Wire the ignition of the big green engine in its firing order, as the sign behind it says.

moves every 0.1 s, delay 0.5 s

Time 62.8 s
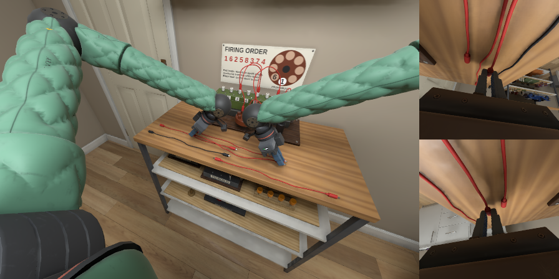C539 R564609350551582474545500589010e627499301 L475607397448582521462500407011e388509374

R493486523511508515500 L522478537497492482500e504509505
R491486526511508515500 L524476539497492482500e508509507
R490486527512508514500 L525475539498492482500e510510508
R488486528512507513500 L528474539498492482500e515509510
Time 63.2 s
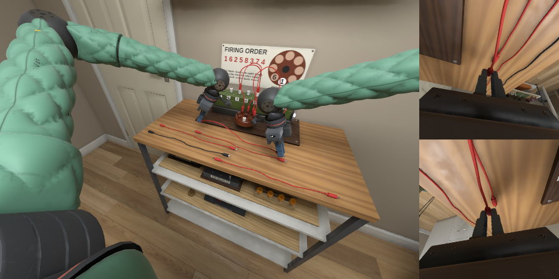C539 R563604357529594480555500583010e638502293 L484598413467594509473500404011e384512373

R487486530512508513500 L531471540499492482500e519508511
R486486530512508513500 L535469539500492482500e522508512
R487486529513508513500 L537469536500492482500e524509513
R487486529514508513500 L541468533500492481500e526509513
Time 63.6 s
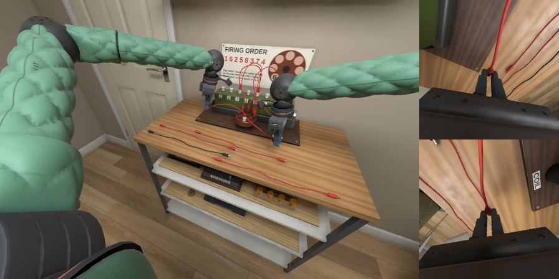C539 R560599367508599493564500577010e645506288 L493589429491600501484499401011e385515375

R488487528514508512500 L542470528501492482500e526510513
R488487527514508512500 L543472522502492482500e525509512
R488487527515508511500 L543474516502492482500e521509510
R490490525515508511500 L541479508502492482500e515511508
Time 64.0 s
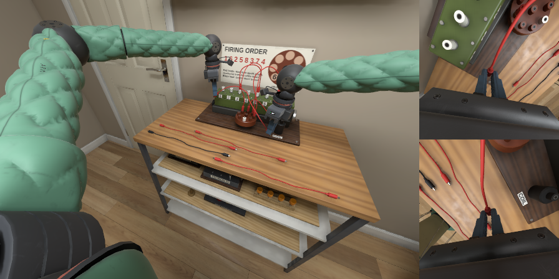C539 R555593379491599510572500569010e648509286 L506578445517599499495500400011e391516378

R491491524516508511500 L539484500503492482500e510512507
R493493522516508510500 L536491491503492482500e504513505
R494494521516508509500 L533498483503492483500
R496498519515507508500 L527506476503492485500
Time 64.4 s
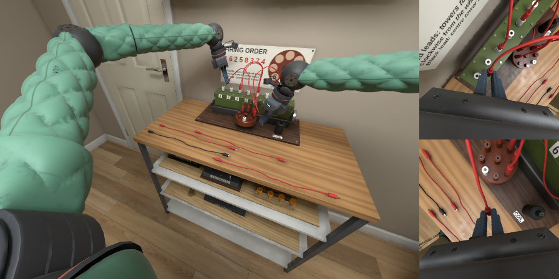C539 R550588392477592531580500560010e649513286 L523566457541591502507500400011e397518381

R497502516513506507500 L521512472503494487500
R498507511509505506500 L515517475503496491500
R498508507506503504500e499519509 L510517481502498494500e500509502
R499507503 L506512490
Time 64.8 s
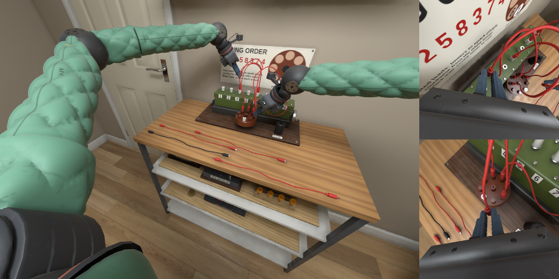C539 R546586402469579553586500551010e651516285 L538561457561578511518500402011e396521381

R499503501 L502505495
R500500499501500500500
L500500498
hold
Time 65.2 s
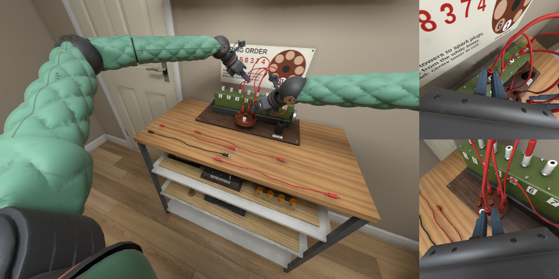C539 R545587409467567567590501544010e653523287 L546567447572567520526500403010e392524380

L501499498500499500500
hold
hold
hold
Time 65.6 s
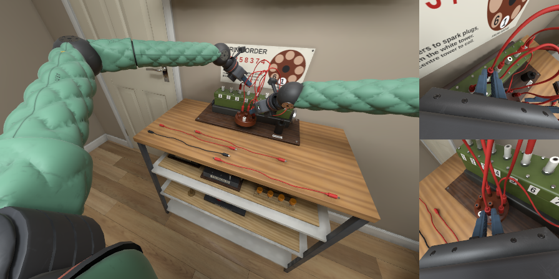C539 R545589409467565568590500543010e653524287 L546569446573566520526500403010e392524380

hold
hold
hold
hold
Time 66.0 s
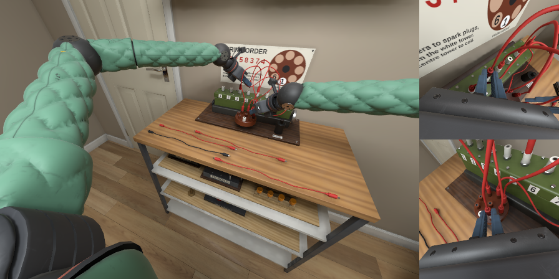C539 R545589409467565568590500543010e653524287 L546569446573566520527500404011e392524380

hold
R500500498 L500500499
R501502498 L500502499
R501504499 L500504499
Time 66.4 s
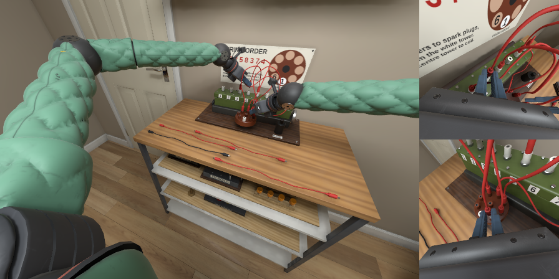C539 R545589409467565568590500543010e653524287 L546569446573566520527500404011e392524380

R501506499 L500506498
R500508499 L500508498
R500509499 L500510499
R500511499 L500513499
R501514499e497511507 L501517499
R501518499e497511507 L501521499
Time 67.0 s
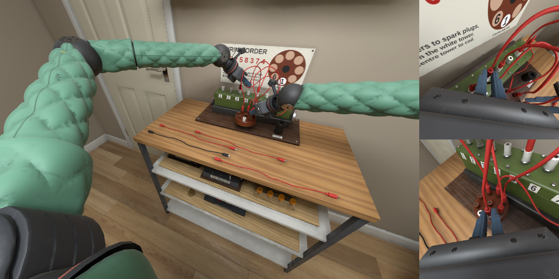C539 R545591410467565568590500543010e653526288 L546571446573566520527500404010e392525381

R501523499 L501525499
R501525499 L501526499
R501523499 L501523499
L501523499
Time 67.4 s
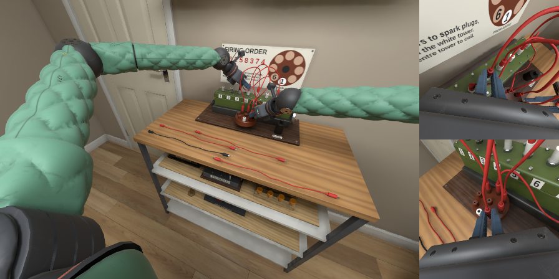C539 R545594410467564569590500543010e653529289 L546574447573565521527501404011e392527382

hold
R500517499 L501517499e508501503
R500511499 L501511499e509498503
R500504499 L501504499e508496502
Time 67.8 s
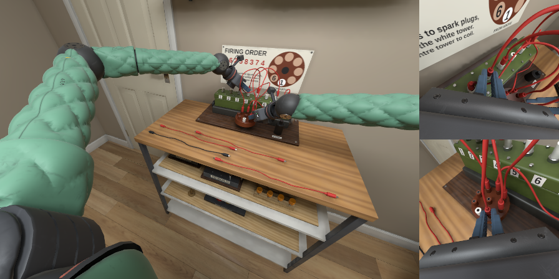C539 R545596412466562571590500543010e655534290 L547576448575563522527501404011e392530384

R500498499 L501498499e507497502
R500497499 L501497499e506498502
hold
hold
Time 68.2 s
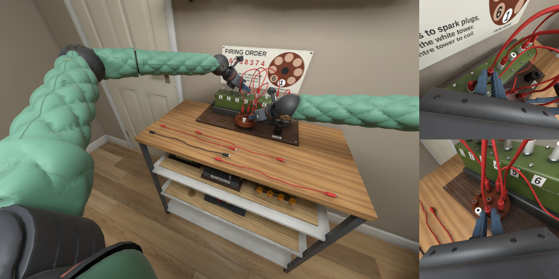C539 R545596412466562571590500543010e655533291 L547576448575563522527501404010e392529384

R500498499500500499511 L500498499500500500511
R500499499501500500500 L500500499
R500500499
R501500498 L500501498
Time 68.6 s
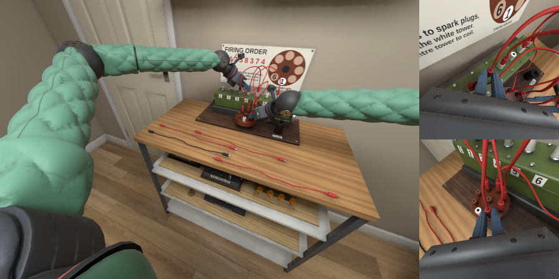C539 R545595410467565568590501544010e653528289 L546575446573566520526499404010e392527381

R502495494500500499500 L497495496
R505488488499499499500 L492487493500501502500
R507481480496498498500 L487473488499503506500
R508477474493496496500 L483462483498506509500e501484496
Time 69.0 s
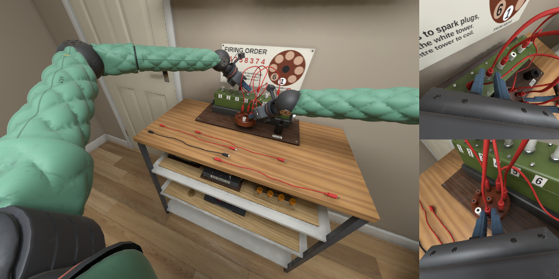C539 R545595410467565568590500543021e653529289 L546575446573566519526499404021e392527381

R507476470489494494500 L476459483497507513500
R507478470487493493500 L467463487497508516500
R504479470486492492500e494474495 L457473493497508518500
R502482471485492491500 L449483497497507519500
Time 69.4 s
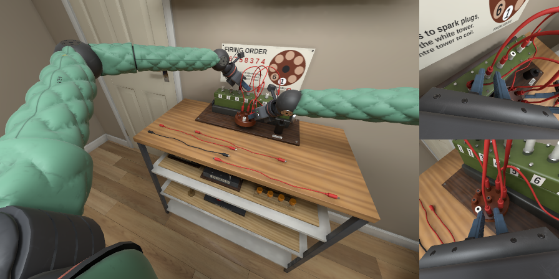C539 R546593407467566567590500544021e654525285 L544573444572567519526500403021e389525379

R499485474485492490500 L444493498497506518500e493491494
R497489474485492489503 L441500497498506518503e489494492
R494493475486492489500 L441507494498507518500e487497492
R491497477486493489506 L443513491499507517506e487500493
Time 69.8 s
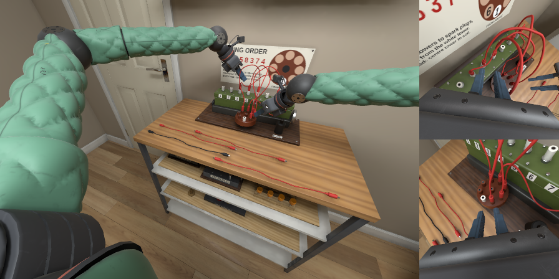C539 R549584396468578554586500551021e654511279 L533558440559580510516500401021e386516376

R488501479486493489500 L445518487500507518500
R486505481487493488503 L446522484500507518503
R484508482487492487500e468491530 L449525480500507519500
R482511484488493487504e464491532 L452526478501507518504
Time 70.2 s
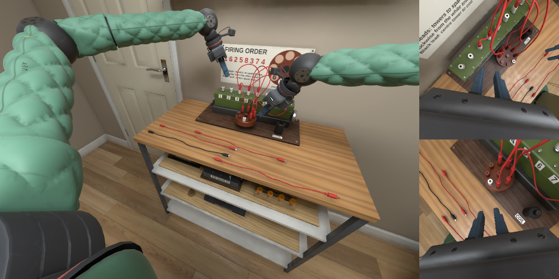C539 R548578385475591533579500561021e650503280 L510556439538592502507500400024e379513371

R479513485488493487500e460494535 L453528475501508518500
R478515486488493487500e458498536 L454528476501508518500
R478517488488492487500 L455527476502508518500
R477518488489492486500 L455528476503508518500e484508491
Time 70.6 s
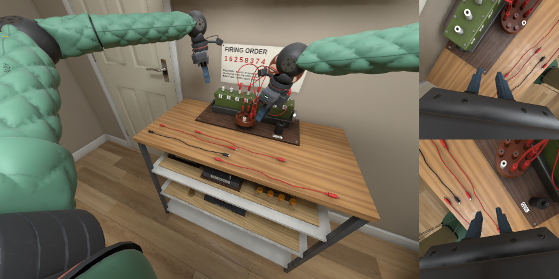C539 R543580377488598513573500569030e640498288 L488564434516599500497500400030e370514367

R478518489490493486500 L455527478503508517500e484510491
R477517489490493486500 L454526479503508517500e483511490
R479517490491493486500 L453526481504507516500e481514489
R480516491491493486500 L453525482504507516500e480516488
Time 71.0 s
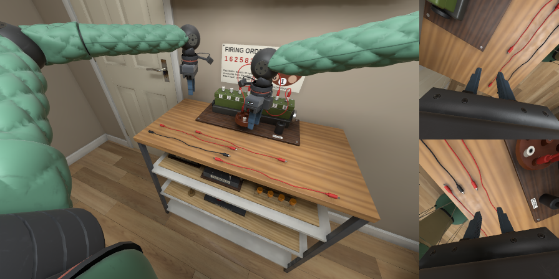C539 R534586372506600495565500576034e624494301 L468576425490600501486500401034e362517362

R481515491491493486500 L453524483505507516500e480517487
R482515492492493485500 L453524484505508516500e481518486
R484512493493493486500 L458521486505507515500e481522487
R486512494494494487500 L464519486505506513500e482528488
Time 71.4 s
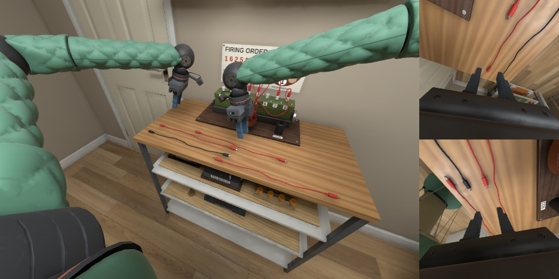C539 R525593368526595482557500582034e606494313 L449587417468594508474500403034e353522356

R489511496495495490500 L473517489504505510500e488525492
R492510498497496493500 L482514492503503508500
R497506498498498496500 L491508495502502505500
R499503498 L497504496
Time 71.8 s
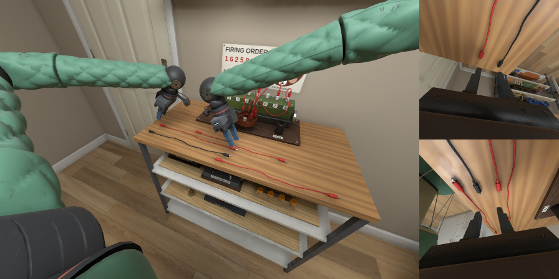C539 R517600365547585475548500588034e587496322 L430598411450584519464500407034e343530349

R500500499
R500499499
hold
hold
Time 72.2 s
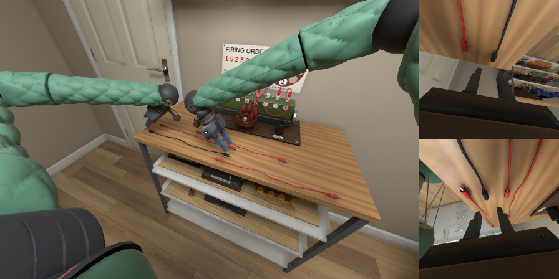C539 R513605364559576473542500591034e577499326 L420605408441576527459500409034e339537345

hold
hold
L501498499
hold
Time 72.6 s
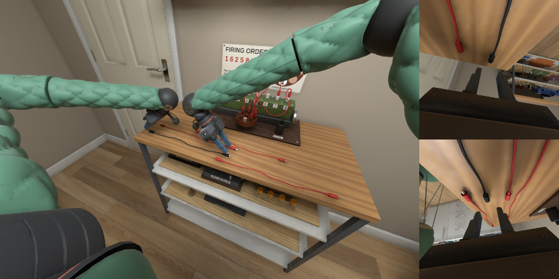C539 R513606364560575472542500591034e576499327 L420606407440575527458500409034e338538345

L501498499
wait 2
R501507499500500500490 L501506499500500500490
R501515499 L500514499e503507505
R501519499500499500500 L500518499e502512505
R500517499 L500517499e502511505
R500511498 L501510499
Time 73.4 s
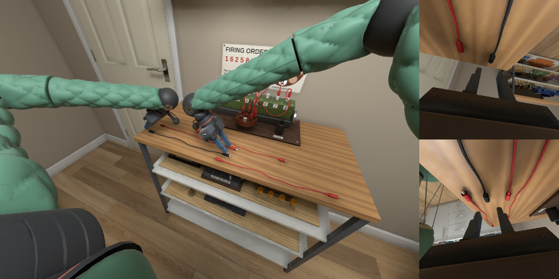C539 R513606364560575472542500591034e576499327 L420606407440575527458500409034e339537345

R500505498 L501504498
R501501498 L501500498
hold
R500499499501500500476 L500499499500501500476
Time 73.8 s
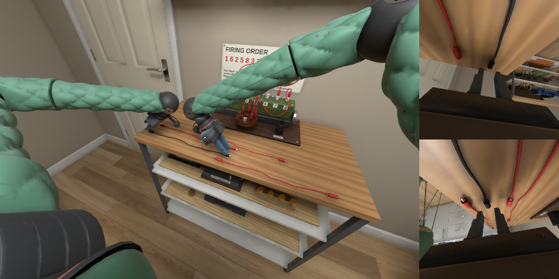C539 R513612364560575472542500591024e575503329 L420612407440575527458500409024e339541346

hold
R500498499
hold
R502497499500500501500 L503496499
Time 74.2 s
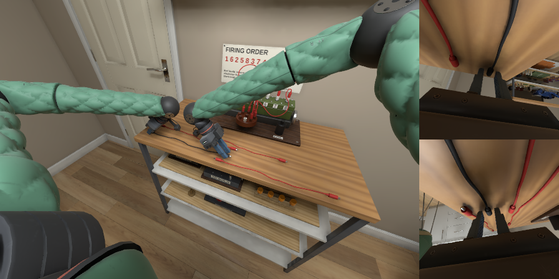C539 R513615364560575473541500591024e575505329 L420615407440575527458500409024e339542347

R507491499501501504500 L510489501499498497500
R514484499503503507500e524495492 L519482503497497493500
R524483500506505512500e542491485 L532480506495495488500
R531486500508506515500e555496481 L542482508494494484500
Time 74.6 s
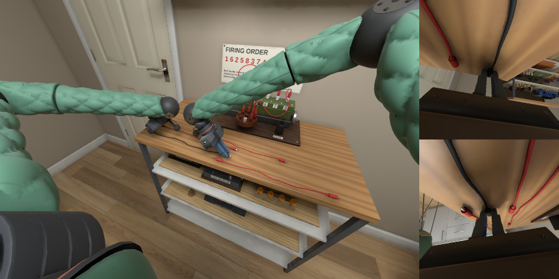C539 R513615364560575473541499591011e575505329 L420615407441575528457500410011e339542346

R535489502509507517500e562499477 L548486509494494483500
R535490504509507517500 L548489509494494482500
R536489506509506517500 L550490509494493481500e522490519
R536490506510506516500 L551490509494493480500e522491518
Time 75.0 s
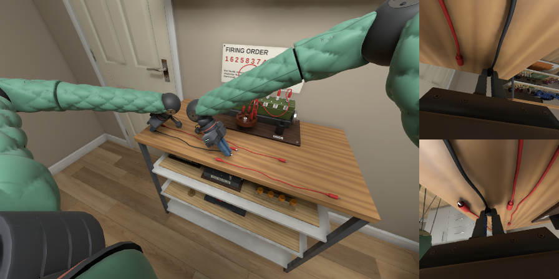C539 R517611364554580474544500590011e586500324 L425611408445580524460500408011e343539349

R535489508510506516500 L551489508495494481500e523493518
R536487511511507516500 L553489507496494481500
R535486513511506516500 L555489505496493481500
R534486514512506516500 L555490505496493480500
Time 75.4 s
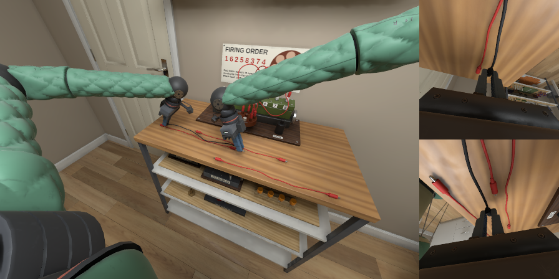C539 R530607366531593481552500585011e612499312 L444605412464593512468500405011e350534357

R533485517512506515500e543519466 L556489504497494480500e520501517
R532484518512507515500e538518468 L555488503498494480500e520501515
R529482520513506515500e534520471 L555486502498494480500e521502514
R527483521513506514500e531523473 L554487501498494481500
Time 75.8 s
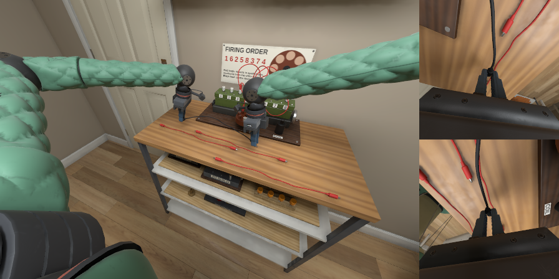C539 R544602370509599493559500580011e635503297 L465602416488599503477500403011e357532363

R525483522514506514500e526523476 L553487500499494481500
R525483523514507514500 L553486501499493480500
R524483522514507514500 L552485501499493480500
R523485521514506513500 L552485500500494480500e518511513
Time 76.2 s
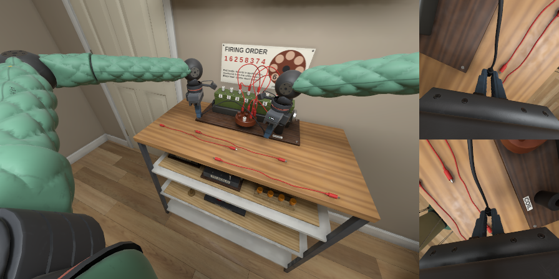C539 R557597377488599511566500575011e651509282 L487598418516599498486500401011e364532367

R522487521515506513500 L550487500501494480500e518509512
R521488521515506512500 L548487500501493481500e518510512
R517492518513506511500 L543490500501494483500e518511512
R513495516511505509500 L536494500501495486500e517510511
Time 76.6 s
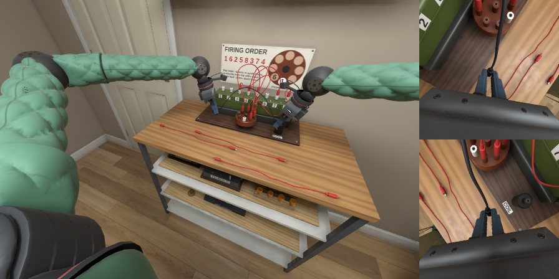C539 R567590387471591531573500569011e662517270 L509592418542591498496499400011e369534372

R510502512509504507500 L529501501502496489500e515512510
R506506509507503505500 L522505500502497492500e514512509
R503507505 L513506499501499495500e512508507
R501503502 L505503499
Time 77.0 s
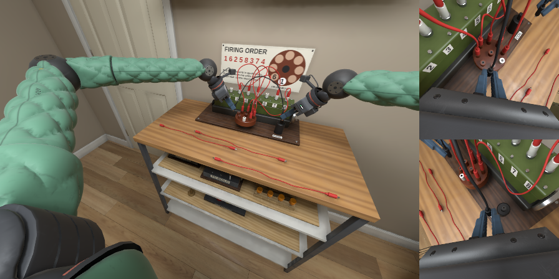C539 R576585396460576551578500562011e668526263 L529587419564577502505499400011e375537376

hold
R499499498
hold
hold
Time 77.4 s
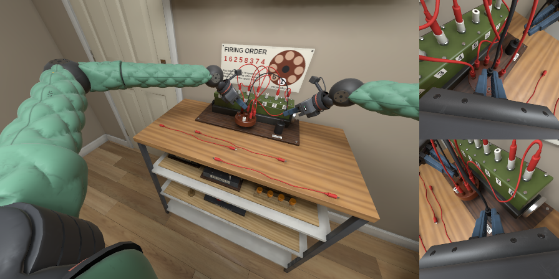C539 R580587401456566561581500558011e670531261 L540588419574567507510500400011e378540378

hold
hold
hold
L500499498
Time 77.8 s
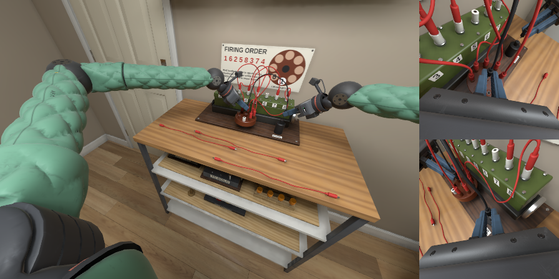C539 R580587401456566561582500558011e670531261 L540589419575566507509500400011e379539378

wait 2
L500498499
hold
R500499499501500500500 L500499499500500499500
R500500499 L500500498
R500503499501500501500 L500503498501500498500
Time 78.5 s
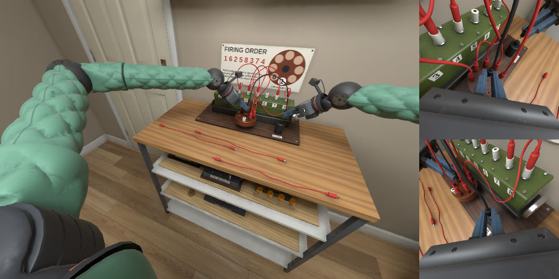C539 R580587401456566561582500558011e670531261 L540589419575566507509500400011e379539378

R500505499 L500505498
R500507498 L500508499
R500508498 L500508499
R500510498 L500510499
R500512499e498506507 L500511499
R500515498 L500514499
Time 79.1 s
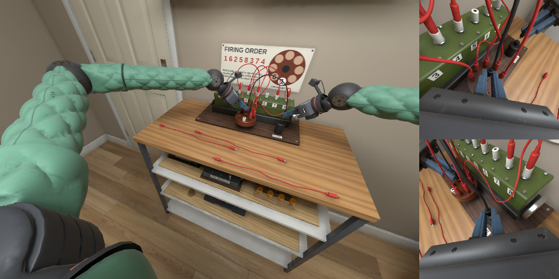C539 R580589401456565562582500558011e670532261 L540590419576564507509500400011e378541378

R500520499 L500519499
R500523499 L500520499499500502500
R500522499 L500522499
R500523499 L500523499
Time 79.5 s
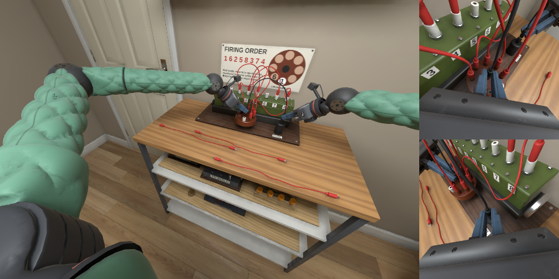C539 R580592402456564563582500558011e670534261 L540594419577564507509500400011e378543378

hold
R500520499 L500520499e508499504
R500514499 L500514499
R500508499 L500507499
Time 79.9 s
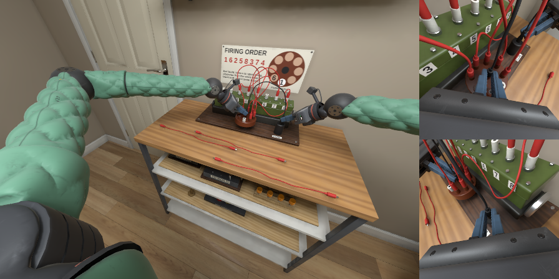C539 R580594403455562565582499558011e671536264 L541596421579561508510501400011e379546380

R500501498 L500500499
R500497498 L500497499
hold
hold
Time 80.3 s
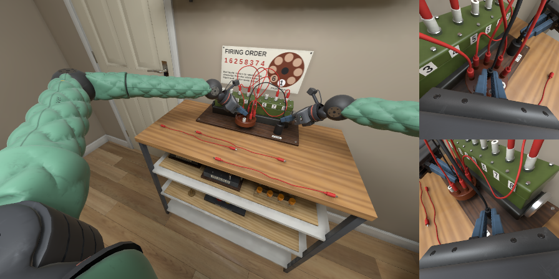C539 R581594404454561565582499558011e672537264 L541596422579561508510501400011e379546381

hold
R500498498500500499510 L500498499501500500511
R500499499501500500500 L500499499
R501500499 L500500499
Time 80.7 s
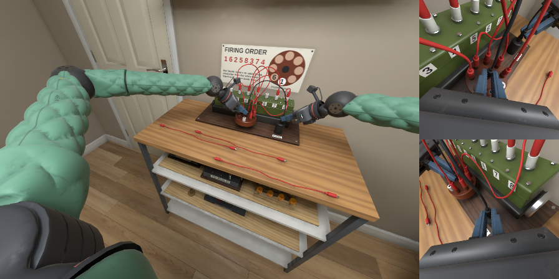C539 R580593402455564562581501558011e671535262 L541595420576564506509499400011e379543379

R501500497500500500500 L499500498
R503495494 L495495497
R506488488498499499500e501496496 L489488496500501502500
R510480479495498496500 L480480492499502506500
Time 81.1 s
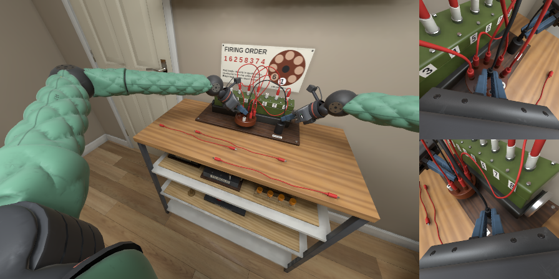C539 R580593402456565562581500558017e670534262 L540595419576564507509500400020e378543378

R513473471491496493500 L473475487499504511500e492485494
R514473467488495490500 L469472486500506515500e497478495
R512476469486495489500 L470474488500507517500
R508482472486494488500 L470476491499507518500
